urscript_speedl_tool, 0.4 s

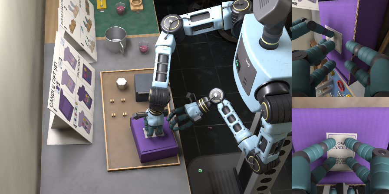R 63 1568 1062, -8 100 -2, -25 0 97, 12, tips 18 -15 131, 19 14 131, -19 16 132, -19 -15 132. L 150 1556 1086, -80 55 -23, 53 84 15, 15, tips 19 16 132, 19 -16 131, -19 -15 131, -19 15 131. Base. Camera 1663, 2 79 62, 100 -2 0

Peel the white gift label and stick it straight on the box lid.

speedl(in_tool([-0.045, -0.001, -0.002, 0.00, 0.00, 0.00]), a=5) # right
rq_move(226) # right
set_thumb([0.000, 0.000, 0.000]) # right
set_index([0.000, 0.000, 0.000]) # right
set_middle([0.000, -0.006, -0.001]) # right
set_ring([0.000, 0.003, 0.001]) # right
speedl(in_tool([0.000, 0.000, 0.000, 0.00, 0.00, 0.00]), a=5) # left
rq_move(220) # left
set_thumb([0.000, 0.000, 0.000]) # left
set_index([0.000, 0.000, 0.000]) # left
set_middle([0.000, 0.000, 0.000]) # left
set_ring([0.000, 0.000, 0.000]) # left
set_base([0.000, 0.000, 0.000])
